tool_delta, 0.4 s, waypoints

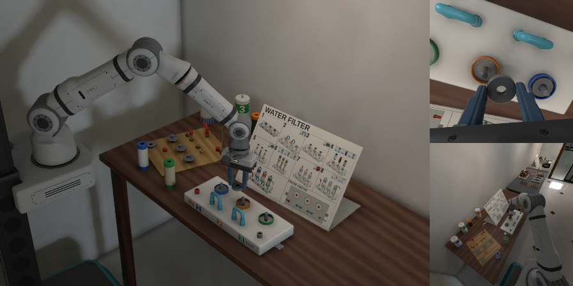R 72 1260 1724, -2 100 1, -90 -2 44, 39. Base. Camera 1375, 0 54 84, 100 0 0

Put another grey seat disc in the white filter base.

R511474507501500500461 B500500500
